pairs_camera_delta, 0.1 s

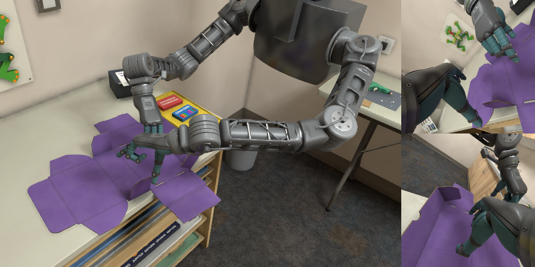R -151 14 1054, -13 79 60, 44 59 -68, 65, tips 16 -1 123, 17 99 124, 3 59 112, -11 45 100. L -168 88 896, -50 78 38, 81 58 -12, 72, tips 15 12 123, 15 -106 124, 6 -44 74, -10 -40 66. Base. Camera 1577, 8 -79 -61

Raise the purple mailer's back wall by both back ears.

R: grip=+31 thumb thumb_x=+0 thumb_y=-10 thumb_z=+0 index index_x=+4 index_y=+6 index_z=+0 middle middle_x=+0 middle_y=+43 middle_z=+13 ring ring_x=-2 ring_y=+55 ring_z=+22 | L: thumb thumb_x=+0 thumb_y=+0 thumb_z=+0 index index_x=+1 index_y=+0 index_z=+0 middle middle_x=+0 middle_y=+0 middle_z=+0 ring ring_x=+0 ring_y=+0 ring_z=+0
